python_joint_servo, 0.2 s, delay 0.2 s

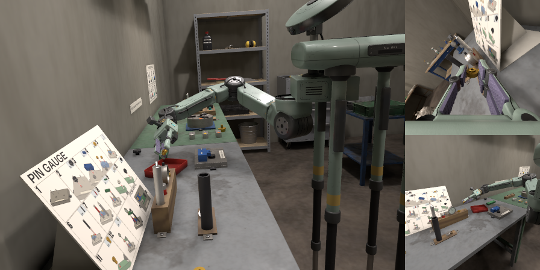R joints 53 110 -101 104 10 52 -53, 682 212 149, -17 95 -26, 73 -5 -68, 24. Torso joints 608. Base. Camera 371 1189 446, 17 -95 -25, -99 -16 -7
arm.servo_j([0.926, 1.924, -1.766, 1.808, 0.181, 0.911, -0.925])
arm.gripper.move(0.024)
torso.move(0.608)
base.move(0.000, 0.000, 0.000)

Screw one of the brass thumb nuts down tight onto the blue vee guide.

arm.servo_j([0.924, 2.034, -1.680, 1.800, 0.039, 0.927, 0.085])
arm.gripper.move(0.014)
